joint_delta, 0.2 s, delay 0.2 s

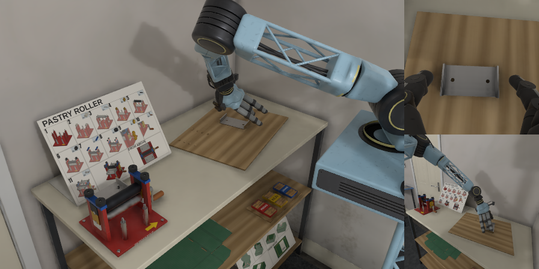R joints -30 67 -54 107 -137 -20 -45, 703 -252 917, 8 -55 -83, -99 -13 0, 132, tips 0 -78 176, 30 125 157, 0 77 178, -30 124 157. Torso joints 614. Camera -66 1014 1707, 51 -68 -52, -80 -60 -1

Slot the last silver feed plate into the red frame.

R515518523489512516494501t500500500m500500499r500500500
